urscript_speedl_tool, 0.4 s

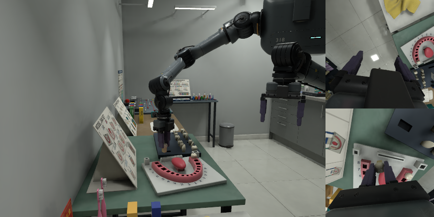R 4 357 990, 0 100 -1, 75 0 67, 26. L 385 168 695, 0 100 0, -86 0 51, 94. Base. Camera 467, 0 18 98, 100 1 0

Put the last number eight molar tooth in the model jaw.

speedl(in_tool([-0.047, -0.127, 0.017, 0.00, 0.00, 0.69]), a=5) # right
rq_move(254) # right
speedl(in_tool([0.000, 0.000, 0.000, 0.00, 0.00, 0.00]), a=5) # left
rq_move(0) # left
set_base([0.000, 0.000, 0.000])
